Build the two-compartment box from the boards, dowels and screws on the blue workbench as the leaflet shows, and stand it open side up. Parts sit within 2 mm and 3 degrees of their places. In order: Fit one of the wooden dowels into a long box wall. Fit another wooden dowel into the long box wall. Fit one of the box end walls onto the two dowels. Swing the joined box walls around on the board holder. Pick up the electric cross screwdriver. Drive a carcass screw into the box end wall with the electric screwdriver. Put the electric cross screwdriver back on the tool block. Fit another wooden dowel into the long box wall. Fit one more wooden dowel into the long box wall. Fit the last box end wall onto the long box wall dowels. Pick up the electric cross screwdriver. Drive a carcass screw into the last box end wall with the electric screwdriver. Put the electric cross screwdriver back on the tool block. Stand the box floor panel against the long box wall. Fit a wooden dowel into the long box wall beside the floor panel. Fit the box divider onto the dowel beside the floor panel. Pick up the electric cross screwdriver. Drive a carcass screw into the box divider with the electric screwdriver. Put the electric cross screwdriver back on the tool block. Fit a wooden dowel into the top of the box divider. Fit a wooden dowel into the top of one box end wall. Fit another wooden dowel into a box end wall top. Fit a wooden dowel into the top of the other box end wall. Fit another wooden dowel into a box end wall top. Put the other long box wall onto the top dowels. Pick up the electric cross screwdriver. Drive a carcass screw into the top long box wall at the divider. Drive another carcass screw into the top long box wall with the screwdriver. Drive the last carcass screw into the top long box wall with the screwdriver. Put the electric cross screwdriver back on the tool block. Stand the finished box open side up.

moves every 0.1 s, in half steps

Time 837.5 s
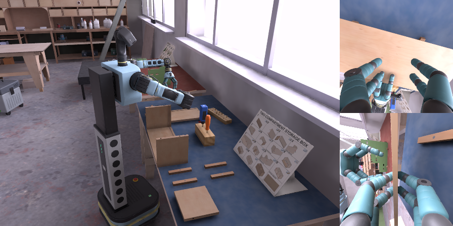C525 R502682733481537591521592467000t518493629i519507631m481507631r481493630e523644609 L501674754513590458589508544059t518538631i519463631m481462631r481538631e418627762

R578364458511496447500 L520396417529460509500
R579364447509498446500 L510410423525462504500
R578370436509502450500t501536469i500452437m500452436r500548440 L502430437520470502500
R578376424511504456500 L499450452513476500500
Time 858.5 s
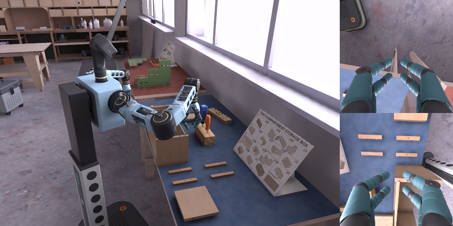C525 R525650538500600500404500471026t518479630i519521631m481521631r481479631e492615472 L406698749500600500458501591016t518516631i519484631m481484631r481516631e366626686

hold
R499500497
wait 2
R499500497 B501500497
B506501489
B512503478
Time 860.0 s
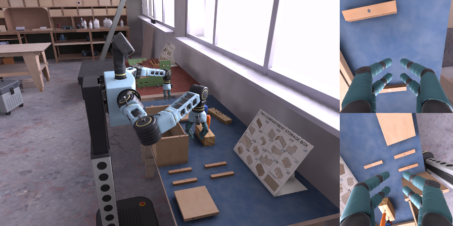C525 R531650513500600501400500506026t518479630i519521631m481521631r481479631e477615462 L492698751500600499492501600016t518516631i519484631m481484631r481516631e432626706

B543506418
B542506421
B540506426
B537505432
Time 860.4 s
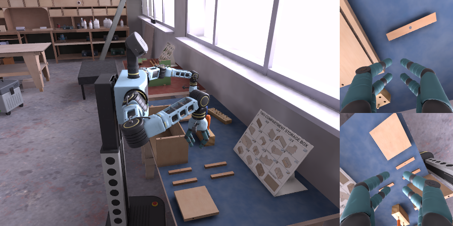C525 R529650493500600501405500531026t518479630i519521631m481521631r481479631e465615458 L552698734500600499517501598016t518516631i519484631m481484631r481516631e477626706

B533505439
L495496497501500498500 B527504448
B522504458
B516503469
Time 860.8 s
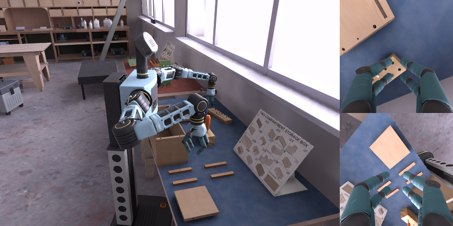C525 R526650482500600501410500544026t518479630i519521631m481521631r481479631e457615457 L583698718500600500531500595016t518516631i519484631m481484631r481516631e507626701

B510502481
hold
hold
hold
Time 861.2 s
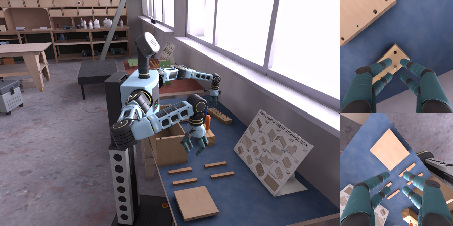C525 R525650481500600501411500546026t518479630i519521631m481521631r481479631e455615457 L587698715500600500533500594016t518516631i519484631m481484631r481516631e513626699

hold
L501500498
hold
hold
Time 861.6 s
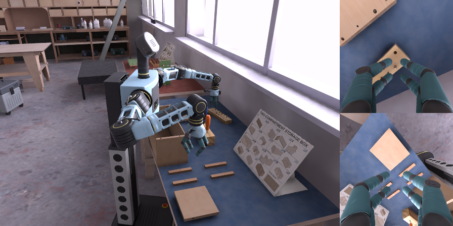C525 R526650481500600501411500546026t518479630i519521631m481521631r481479631e455615457 L587698715500600500533500594016t518516631i519484631m481484631r481516631e514626698

hold
hold
hold
hold
hold
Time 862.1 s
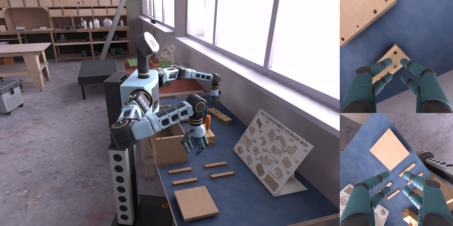C525 R525650481500600501411500546026t518479630i519521631m481521631r481479631e455615457 L587698715500600500533500594016t518516631i519484631m481484631r481516631e514626698

hold
L498498499
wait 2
L497514496
L496528495500502500500
L496534495
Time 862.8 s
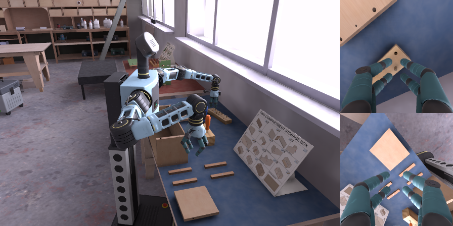C525 R525650481500600501411500546026t518479630i519521631m481521631r481479631e455615457 L587700714500600499534500594016t518516631i519484631m481484631r481516631e514626698

L495532497503502499500
L496526498
L498522499
L498514499500500500500
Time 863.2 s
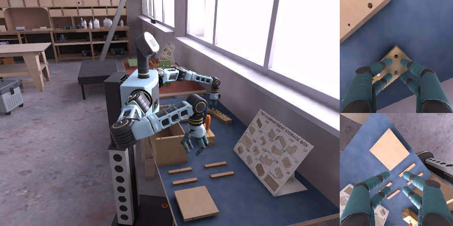C525 R525650481500600501411500546026t518479630i519521631m481521631r481479631e455615457 L587705714501600500534499594016t518516631i519484631m481484631r481516631e514628697

hold
L498502499
hold
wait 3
L495498502
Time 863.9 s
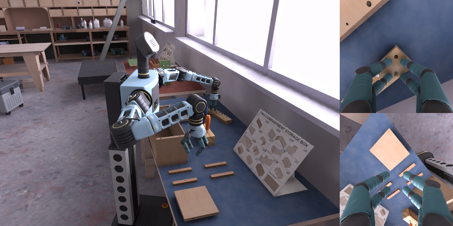C525 R525650481500600501411500546026t518479630i519521631m481521631r481479631e455615457 L587706714500600500534500594016t518516631i519484631m481484631r481516631e515629697

L492498502
hold
hold
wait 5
Lt500495500i500504500m500505500r500495500
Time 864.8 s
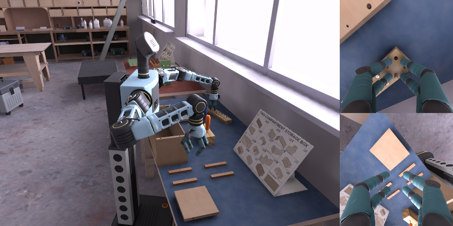C525 R525650481500600501411500546026t518479630i519521631m481521631r481479631e455615457 L586706714500600500534500594016t518516631i519484631m481484631r481516631e514629698

hold
Lt500495500i500504500m500505500r500495500
Lt500495500i500504500m500505500r500495500
Lt500495500i500504500m500505500r500495500
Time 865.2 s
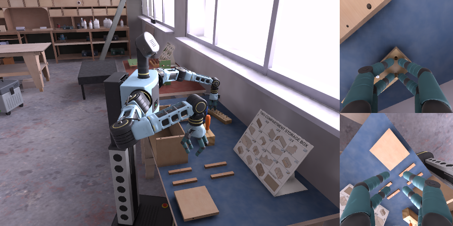C525 R525650481500600501411500546026t518479630i519521631m481521631r481479631e455615457 L586706714500600500534500594007t518510631i519488631m481489631r481512631e514629698

Lt500495500i500504500m500501500r500499500
Li500504501r500500499
Li500504500m500500499r500500499
Lm500502499r500498499
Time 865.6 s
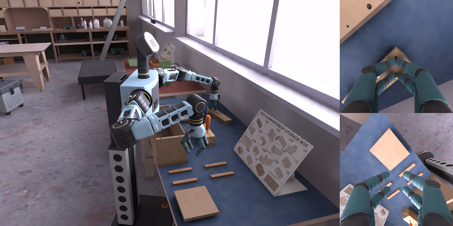C525 R525650481500600501411500546026t518479630i519521631m481521631r481479631e455615457 L586706714500600500534500594000t518506632i519491632m481489632r481511631e514629698

Lt500496498i500505497m500507497r500493498
Lm500507498
Lr500494498
Li500504498
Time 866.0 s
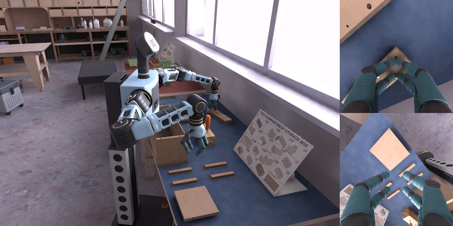C525 R525650481500600501411500546026t518479630i519521631m481521631r481479631e455615457 L586706714500600500534500594000t518505631i519492631m481490631r481510631e514629698

hold
hold
Lt500499499i500503499m500504498r500496498
Lt500505500i500498500m500499499r500501499
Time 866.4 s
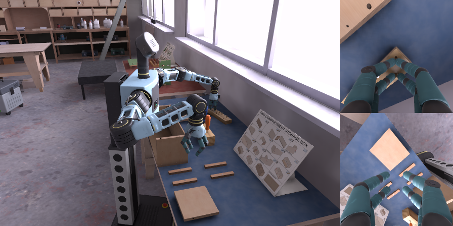C525 R525650481500600501411500546026t518479630i519521631m481521631r481479631e455615457 L586706714500600500534500594000t518505631i519492631m481490631r481510631e514629698

Lt500510500i500493500m500495500r500505500
Lt500510500i500492500m500494500r500506500
hold
hold
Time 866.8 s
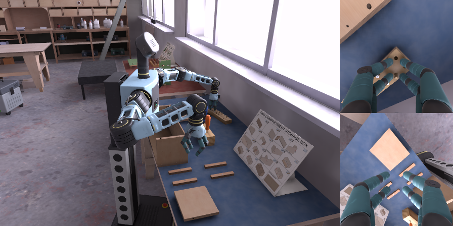C525 R525650481500600501411500546026t518479630i519521631m481521631r481479631e455615457 L586706714500600500534500594014t518515631i519485631m481485631r481515631e514629698

Lr500501500
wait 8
L496500500
hold
hold
L496498500
hold
hold
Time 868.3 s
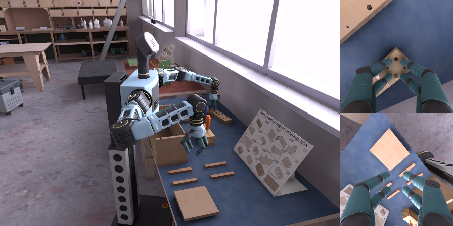C525 R525650481500600501411500546026t518479630i519521631m481521631r481479631e455615457 L586706715500600500534500594016t518516631i519484631m481484631r481516631e514628698

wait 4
L499498502t500496500i500504500m500505500r500495500
hold
Lt500495500i500504500m500505500r500495500
L498498499t500495500i500504500m500505500r500495500
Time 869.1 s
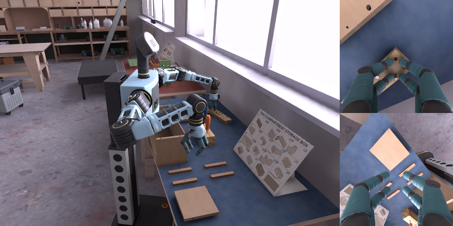C525 R525650481500600501411500546026t518479630i519521631m481521631r481479631e455615457 L586706715500600500534500594009t518512631i519487631m481488631r481512631e514629698

Lt500495500i500504500m500505500r500495500
Lt500495500i500504500m500505500r500495500
Lt500495500i500504500m500500499r500500499
Li500504500m500500499r500501499
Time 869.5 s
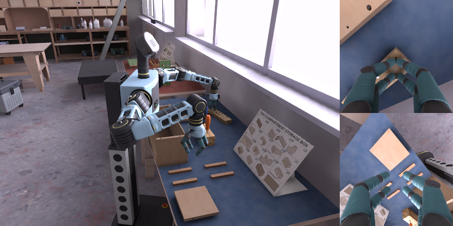C525 R525650481500600501411500546026t518479630i519521631m481521631r481479631e455615457 L586706715500600500534500594000t518506631i519491631m481490632r481509632e514628698

Lt500499500i500501500m500504499r500497499
Lt500497498i500505497m500509497r500492497
Li500504497m500508497r500493498
Li500504498
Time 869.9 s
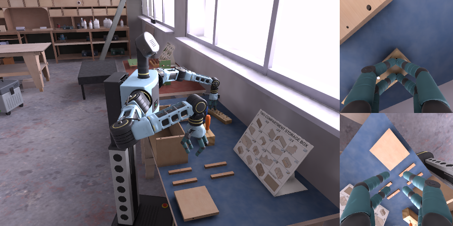C525 R525650481500600501411500546026t518479630i519521631m481521631r481479631e455615457 L586706715500600500534500594000t518505631i519492631m481494630r481506630e514628698

Lt500498499
Lm500502499r500498499
hold
Lm500501499r500499499
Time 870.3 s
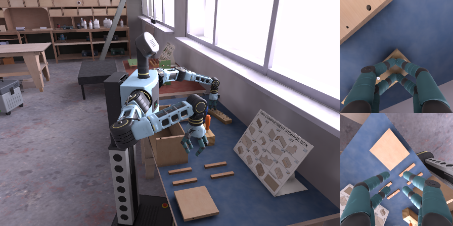C525 R525650481500600501411500546026t518479630i519521631m481521631r481479631e455615457 L586706715500600500534500594000t518505630i519492631m481495630r481506630e514628698

Lt500502500i500500499m500497500r500503500
Lt500508500i500495500m500490501r500509501
Lt500510501i500492501m500487502r500512502
Li500493501m500490501
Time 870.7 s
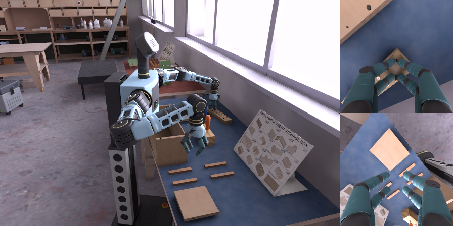C525 R525650481500600501411500546026t518479630i519521631m481521631r481479631e455615457 L586706715500600500534500594007t518512631i519488631m481487631r481513631e514628698

Lt500504500m500495500r500505500
hold
hold
Lm500501500r500499500
hold
hold
Lm500501500r500499500
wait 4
L503498499
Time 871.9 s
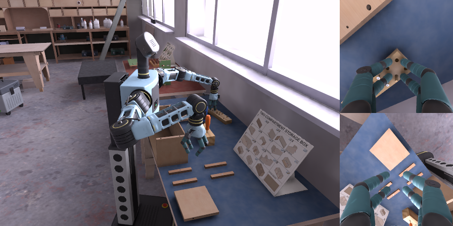C525 R525650481500600501411500546026t518479630i519521631m481521631r481479631e455615457 L586706715500600500534500594016t518516631i519484631m481484631r481516631e514628698

L506498497
L506498497
hold
hold
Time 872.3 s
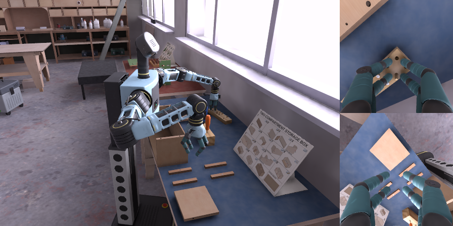C525 R525650481500600501411500546026t518479630i519521631m481521631r481479631e455615457 L587706714500600500534500594016t518516631i519484631m481484631r481516631e515629697

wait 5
L499498502t500496500i500505500m500504500r500496500
hold
Lt500496500i500505500m500504500r500496500
Lt500496500i500505500m500504500r500495500
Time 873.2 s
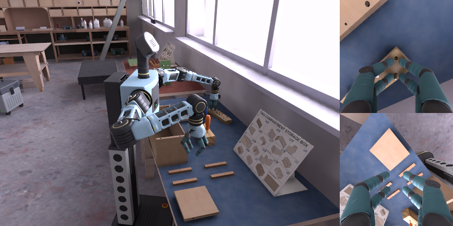C525 R525650481500600501411500546026t518479630i519521631m481521631r481479631e455615457 L587706715500600500534500594008t518512631i519488631m481487631r481513631e515629697

Lt500496500i500505500m500504500
Lt500496500i500505500m500504500r500495500
Lt500496500i500505500m500499500r500501500
Lt501500500i500502499m500502499r500498499
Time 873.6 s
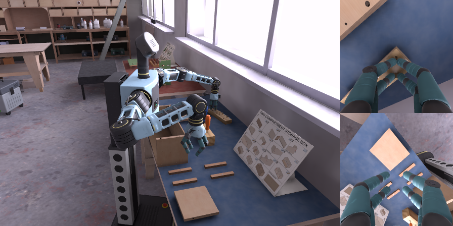C525 R525650481500600501411500546026t518479630i519521631m481521631r481479631e455615457 L587706715500600500534500594000t518508631i519493632m481489631r481510631e515629697

Lt500497498i500506497m500507497r500493497
Lt500498498i500505497m500506498r500494498
Lt500497498i500506497m500507497r500493497
Lt500498499i500503498m500505498r500496498
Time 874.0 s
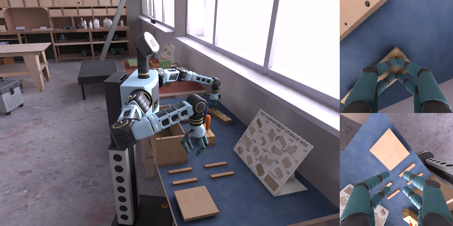C525 R525650481500600501411500546026t518479630i519521631m481521631r481479631e455615457 L587706715500600500534500594000t519508630i519495631m481490631r481509631e515629697

hold
hold
Lt500499500
Lt500502500i500499499m500501499r500499499
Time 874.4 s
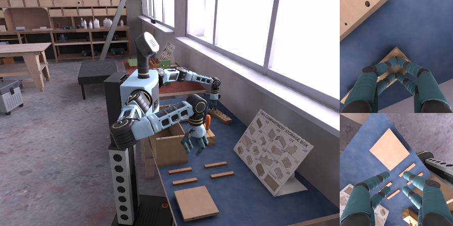C525 R525650481500600501411500546026t518479630i519521631m481521631r481479631e455615457 L587706715500600500534500594000t519508630i519494630m481490631r481509630e515629697

Lt500506500i500493500m500497500r500504500
Lt500508501i500490501m500494501r500507501
Lr500507501
hold
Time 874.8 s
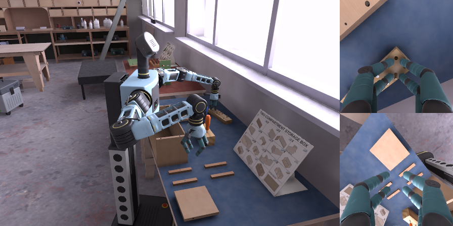C525 R525650481500600501411500546026t518479630i519521631m481521631r481479631e455615457 L587706715500600500534500594011t519514631i519488631m481486631r481513631e515629697

Lm500498500r500502500
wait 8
L498500499t500494500i500505500m500506500r500495500
hold
Lt500494500i500505500m500506500r500495500
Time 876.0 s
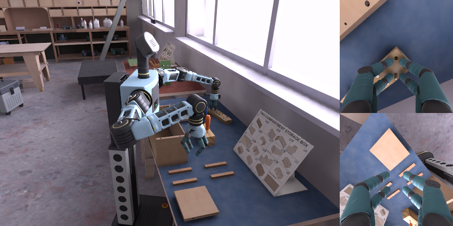C525 R525650481500600501411500546026t518479630i519521631m481521631r481479631e455615457 L587706715500600500534500594008t519512631i519487631m481487631r481513631e516629697

Lt500494500i500505500m500506500r500495500
Lt500494500i500505500m500506500r500495500
Li500505500m500501500r500499500
Lt500498499i500502499m500504498r500497499
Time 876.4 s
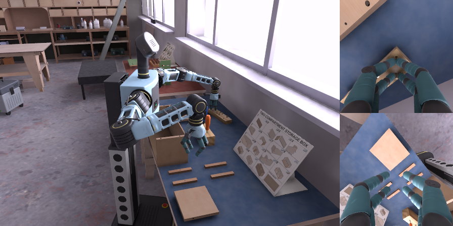C525 R525650481500600501411500546026t518479630i519521631m481521631r481479631e455615457 L587706715501600500534500594000t519506632i519492632m481490632r481511632e516629697

L498500499t500496498i500506497m500509496r500492497
Lt500497498i500504497m500507497r500493497
Li500504498
hold
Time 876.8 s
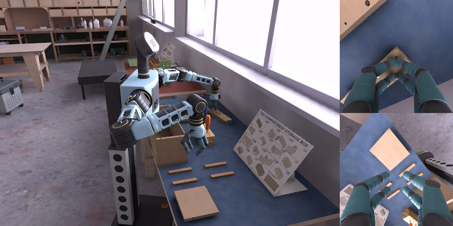C525 R525650481500600501411500546026t518479630i519521631m481521631r481479631e455615457 L587706715500600500534500594000t519505631i519492631m481491632r481510631e516629697

hold
hold
hold
L498484499
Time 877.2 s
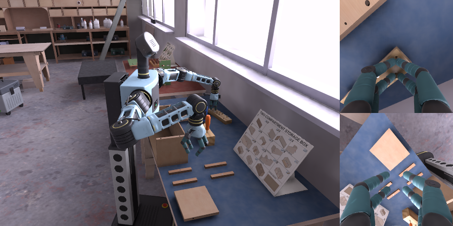C525 R525650481500600501411500546026t518479630i519521631m481521631r481479631e455615457 L587706715500600500534500594000t519505631i519492631m481491632r481510631e516629697

L498470499
L498454499
L496442495t500498499
L487426474498498499500
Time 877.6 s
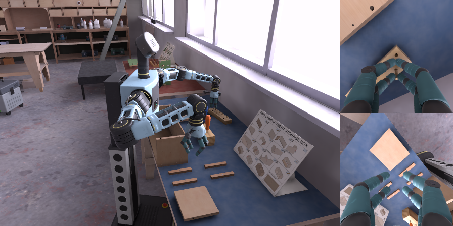C525 R525650481500600501411500546026t518479630i519521631m481521631r481479631e455615457 L588700714501600500534499594000t519505631i519492631m481491632r481510631e514627698

L475410450499496497500
L460406414499492497500t500498499
L449408388497490496500i500503499
L441412370497488496500
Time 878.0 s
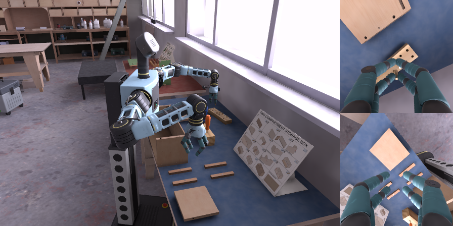C525 R525650481500600501411500546026t518479630i519521631m481521631r481479631e455615457 L583686703503600501531498595000t519505631i519492631m481491632r481510631e505621704

L439416362497488496500
L438416359496488498500
L437418361495488497500
L439418362495488497500
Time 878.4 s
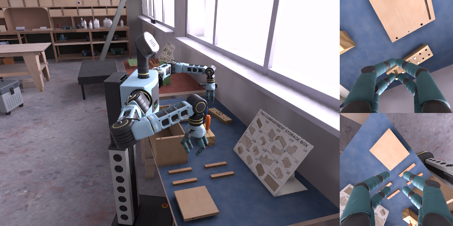C525 R525650481500600501411500546026t518479630i519521631m481521631r481479631e455615457 L573672681506600500524498597000t519505631i519492631m481491632r481510631e498618707

L439420365495488497500
L443428375496490498500
L450436391496490498500
L460450414
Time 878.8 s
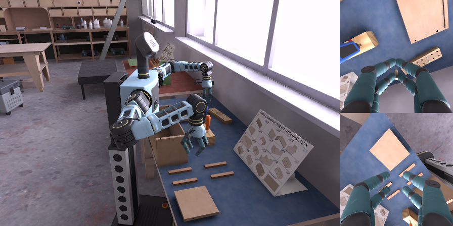C525 R525650481500600501411500546026t518479630i519521631m481521631r481479631e455615457 L565661663509600500519499598000t519505631i519492631m481491632r481510631e499617707

L471462436497494501500
L482478463
hold
hold
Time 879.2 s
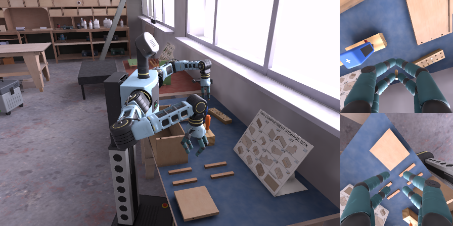C525 R525650481500600501411500546026t518479630i519521631m481521631r481479631e455615457 L561655652509600499515499599000t519505631i519492631m481491632r481510631e502617706

hold
hold
B499498502
B495491506
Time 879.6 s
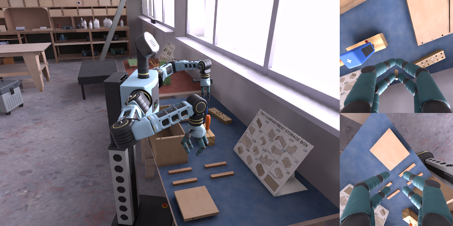C525 R526650481500600501411500546026t518479630i519521631m481521631r481479631e455615457 L560655653509600499515500599000t519505631i519492631m481491632r481510631e502617705

B489482513
L494496494501500498500 B483472520
B478463527
B474455533
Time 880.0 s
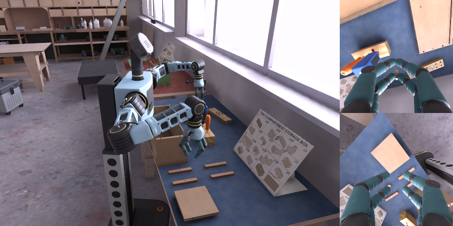C525 R523650475500600500408500540026t518479630i519521631m481521631r481479631e454615448 L547655648509600500509500600000t519505631i519492631m481491632r481510631e488616698

B471449538
B468445541
B466441543
B465439544
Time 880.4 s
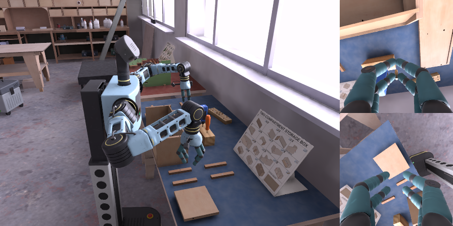C525 R520650463500600501404500529026t518479630i519521631m481521631r481479631e455615428 L522655637509600501497500600000t519505631i519492631m481491632r481510631e459617681

B466440544
B467442542
B469446540
B472451536
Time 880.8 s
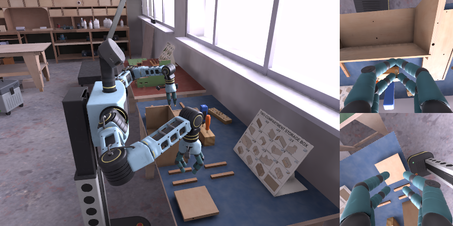C525 R518650449500600501402500517026t518479630i519521631m481521631r481479631e458615408 L499655623509600502484499599000t519505631i519492631m481491632r481510631e431617659

B476459531
B480467524
Li500504498 B485476518
B491485511
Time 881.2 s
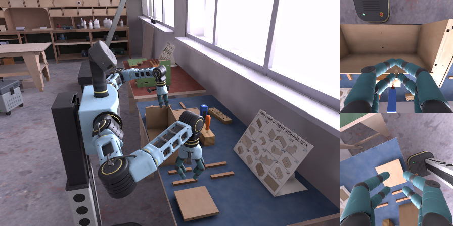C525 R517650442500600501401500511026t518479630i519521631m481521631r481479631e461615396 L487655614509600503478499598000t519505631i519492631m481491632r481510631e415617644

hold
hold
L500502504i500503499
hold
